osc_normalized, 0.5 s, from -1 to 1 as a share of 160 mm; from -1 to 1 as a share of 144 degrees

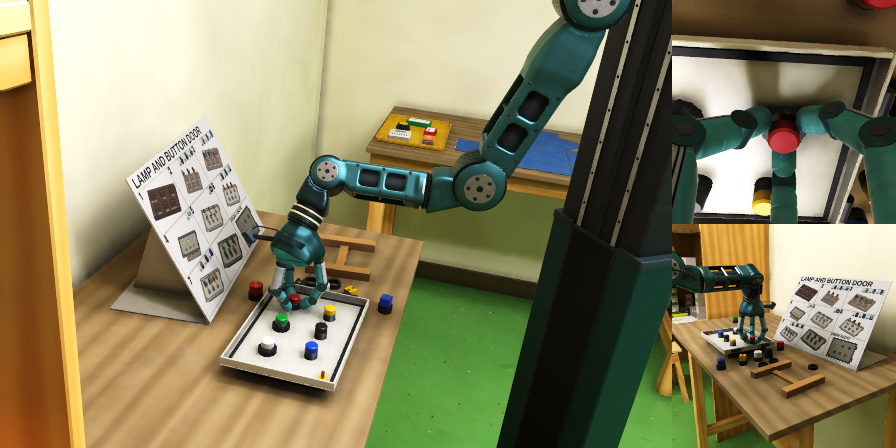R 465 -156 43, -1 1 -100, -89 -45 1, 19, tips 0 -19 151, 16 9 151, -15 8 150. Base. Camera 861 838 696, -38 -82 -42, -92 38 9

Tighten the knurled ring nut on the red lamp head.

[0.000, 0.001, 0.007, -0.001, -0.003, -0.252, 0.93, 0.000, 0.000, 0.000, 0.000, 0.000, 0.000, -0.002, 0.009, 0.007, 0.000, 0.000, 0.000]
